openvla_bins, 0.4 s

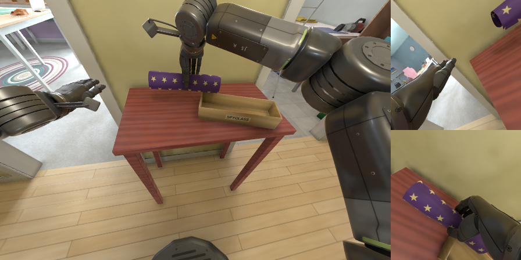R -34 -188 485, -5 66 75, -10 -75 65, 35, tips 17 21 125, 21 72 125, 3 71 125, -12 69 122, -28 68 110. L -344 -72 449, -14 32 94, 17 94 -29, 29, tips 56 -104 74, 26 -143 97, 5 -153 102, -17 -145 98, -40 -123 85. Base. Head -10 32. Camera 367, 5 -66 -75

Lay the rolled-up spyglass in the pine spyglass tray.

203 143 119 126 141 144 54 128 128 128 128 128 128 128 128 128 128 128 128 128 127 128 128 128 128 128 128 128 78 128 128 128 128 128 128 128 128 128 128 128 128 128 128 128 128 128 128 128 128
